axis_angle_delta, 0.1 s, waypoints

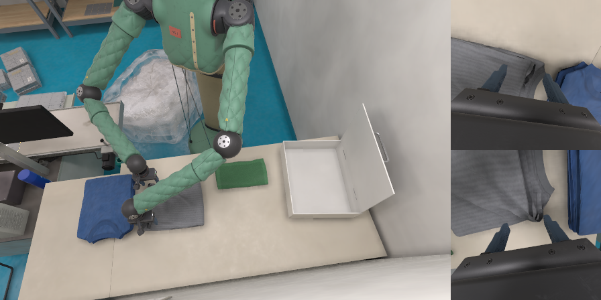R 759 -24 116, 9 5 -99, 45 -89 -1, 70. L 954 66 111, 11 7 -99, 45 -89 -1, 74. Base. Camera 1000 539 1313, -42 -18 -89, -35 94 -3

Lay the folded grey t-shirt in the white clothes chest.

right position: 0.7 -2.3 -7.9; rotation: -0.59 0.64 0.49 2.0
left position: 0.9 -2.6 -7.5; rotation: -0.20 0.84 -0.51 1.8
base: 0.0 0.0 0.0
